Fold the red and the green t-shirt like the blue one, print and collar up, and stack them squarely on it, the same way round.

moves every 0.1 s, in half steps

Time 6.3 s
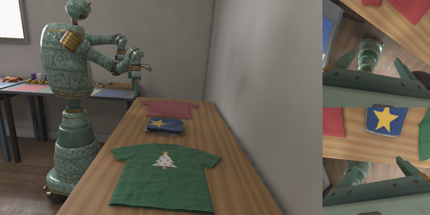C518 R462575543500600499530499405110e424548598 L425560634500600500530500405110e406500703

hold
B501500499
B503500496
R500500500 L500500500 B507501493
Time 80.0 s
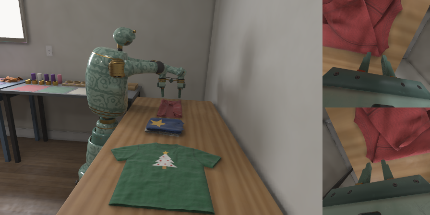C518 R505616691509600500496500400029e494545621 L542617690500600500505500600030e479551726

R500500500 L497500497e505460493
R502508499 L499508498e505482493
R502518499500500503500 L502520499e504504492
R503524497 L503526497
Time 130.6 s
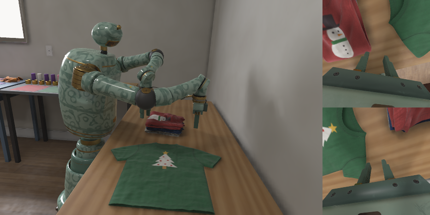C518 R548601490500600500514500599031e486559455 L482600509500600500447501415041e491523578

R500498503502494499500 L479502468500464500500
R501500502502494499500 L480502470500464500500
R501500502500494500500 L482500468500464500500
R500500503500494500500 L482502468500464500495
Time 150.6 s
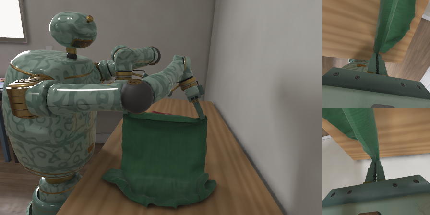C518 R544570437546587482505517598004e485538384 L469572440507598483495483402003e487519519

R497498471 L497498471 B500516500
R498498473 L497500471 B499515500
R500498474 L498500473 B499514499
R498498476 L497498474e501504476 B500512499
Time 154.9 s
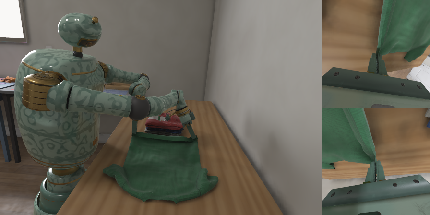C518 R546614482546588486506512599004e481560429 L471616486498592461495461408003e470562579

R501534517 L501534517494500502500
R499534514503500497500 L501532514493500501500
R499530511 L499530511493500501500
R499518506 L499518506
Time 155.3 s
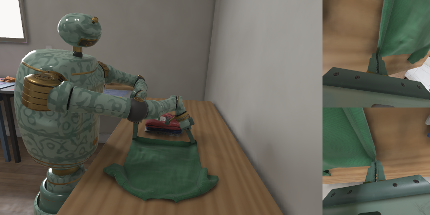C518 R546621485547588488506511599004e479564433 L471623489497590457495457410003e463567584

L500506503
L500500500
hold
R500500500501500502500
hold
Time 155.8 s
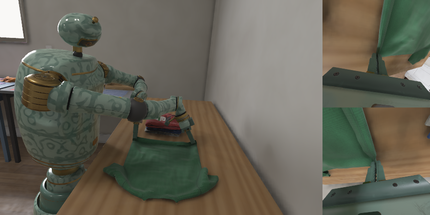C518 R546621485546588488506511599004e478564434 L471623489497590457495457410003e462567584

hold
hold
hold
R498498501502500499518 L498498501502500499518
hold
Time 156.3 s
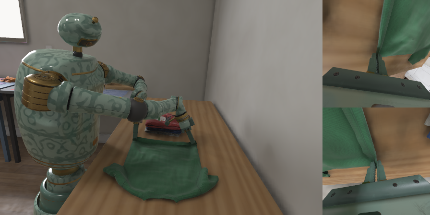C518 R546621485546588489506510599020e478564433 L471623489497590457495457410003e462567584

R500498503 L500498503503500500500
R499498506503500500500 L499498506506500501500
R500500513510500500500 L500500513513500500500
R501502520517500499500 L499504521517500499500
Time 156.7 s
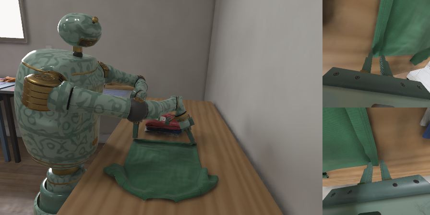C518 R546621487546588492506506600022e478564433 L471623491497592462495462408021e464566583

R500504526519500498500 L502504524519500498500
R500502526517500499500 L500504526520500499500
R501502523516500500500 L501504523520500499500
R501500520514500499500 L501502520517500499500
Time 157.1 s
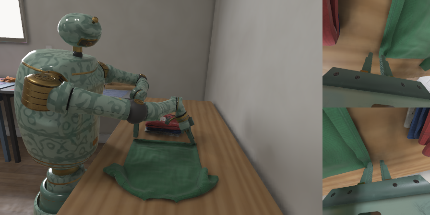C518 R547622492547588503506493600022e478565432 L471624496498597475494475403021e467564582

R501500517512498498500 L501500517514500499500
R500500516510498500500 L500500516514500499500
R499500514510500500500 L500500516514500499500
R499500511507500499500 L499500511513500500500
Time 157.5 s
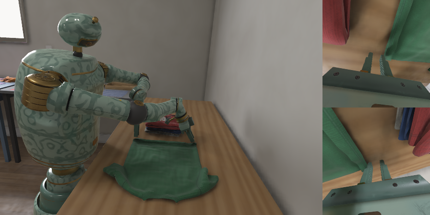C518 R547622496547587511505485599022e478566432 L472624500499599486494486401021e469562580

R499500508504500499500 L499500508513500500500
R499498508 L501498507510500500500
R499488506501500502500 L498490504509500498500
R500476503 L497478503509500498500
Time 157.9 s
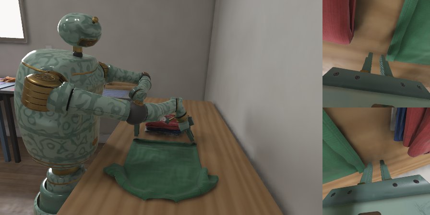C518 R547622498547587512505483598022e478566433 L472623501500600494494494400021e473560577

R500462500501500504500 L497462503508500501500
R500448500498500507500 L498448501507500502500e515464490
R498438501496498508500 L498440501506500501500
R498438501495498507500 L498440501504500499500
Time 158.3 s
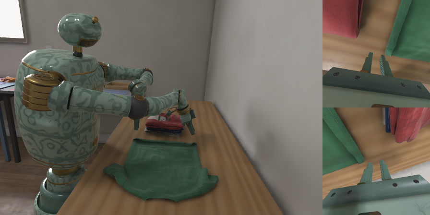C518 R547611498543589512505484599022e479561434 L472613502500600499494499400021e476552574

R498460501497500505500 L499462498
R498486501 L499486498
hold
hold
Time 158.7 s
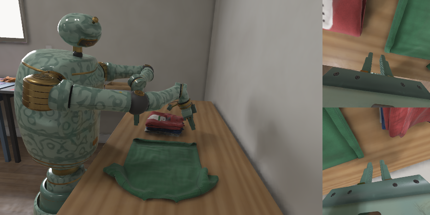C518 R547606498541591510506486599022e479557436 L472608501500600500494500400021e477547574

R499498498
hold
R493492482501506502503 L499498498500508500500
R481480451504520507500e522498438 L500496497500522500500
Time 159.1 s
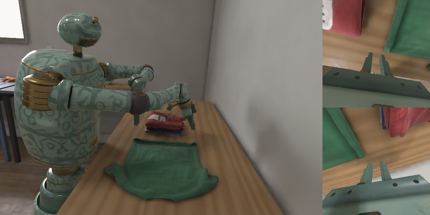C518 R546606497541591510507486599024e480558433 L472608502500600500492500400021e477547574

R472472428506530511500e527494416 L502494493500530500503
R469472422505532512500 L501494492500534500500
R469472422505532512504 L499494493500534500500
R469470422505534512500 L501494494502534499500
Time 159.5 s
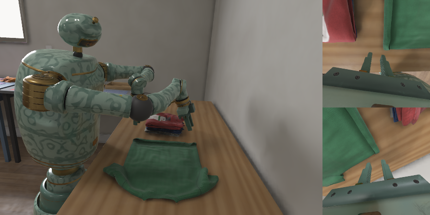C518 R540600481536593505530483594029e485557415 L472607500500600500468500405024e478548573

R469470422505534512500 L502494493502534499500
R469470422504532515500 L502494493500534500500
R469470422504532515504 L501494494500534500503
R468468423505534512500 L501494494500534500500
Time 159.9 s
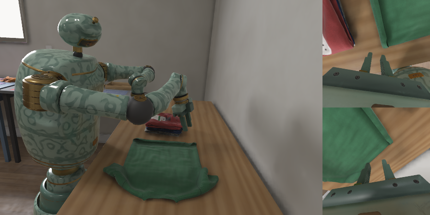C518 R534593464529596501553483583033e485553400 L473605499500600500444500417025e479548571

R468470423505534512500 L499494493500534500500
R469470422506532513500 L499494493500534500500e503512495
R469476427505532512503 L501494494500534500500
R465488441505534512500 L502494493500534500500
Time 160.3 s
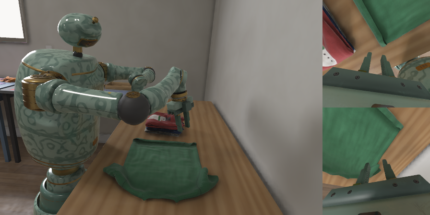C518 R527587448522598499573484567036e483546385 L473604497500600500425500434027e479550570

R461496449502536512500 L501496494500534500500
R462498451502536512500 L501494494502534499503
R462498451503536510500 L501494494502534499500
R459500451505534509500 L501494494500534500500
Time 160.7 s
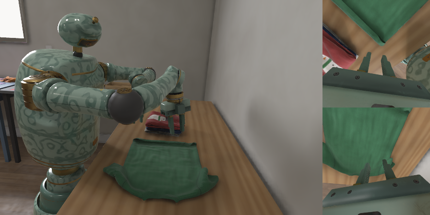C518 R520587437514599497589489545036e479542374 L473603496500600500410500456030e481551568

R461498452503534510503 L501494494500534500500
R462498454503536510500 L501494494499534498500
R463498452503536510500 L502494493499534498500
R462500451503534510500 L502494493500534500500e504512492
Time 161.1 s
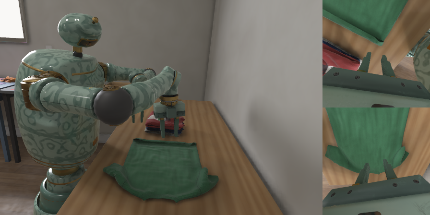C518 R511587426507600498598494519039e474539364 L474602495500600500402500481030e481552567

R461498452503534510500 L499494493500534500503
R461498452505534509500 L499494493500534500500
R471498464504526507500 L501494494502526499500
R486500483501512504500
